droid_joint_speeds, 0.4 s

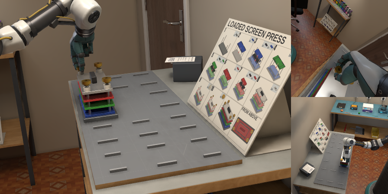R joints 43 17 71 50 -101 -64, 568 -267 992, 0 0 -100, 36 93 0, 20, tips 15 29 124, 24 64 125, 6 65 125, -10 40 63, -21 39 57. Torso joints 442. Base. Camera -192 -1424 1327, 64 70 -32, 73 -68 -7

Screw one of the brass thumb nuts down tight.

[-0.17, 0.01, 0.29, -0.11, 0.18, 0.46, 0.95, -0.002, -0.005, 0.001, 0.000, 0.001, 0.000, 0.000, -0.003, -0.001, 0.000, 0.000, -0.008, -0.001, 0.001, -0.006, 0.000, 0.000, 0.000, 0.000]
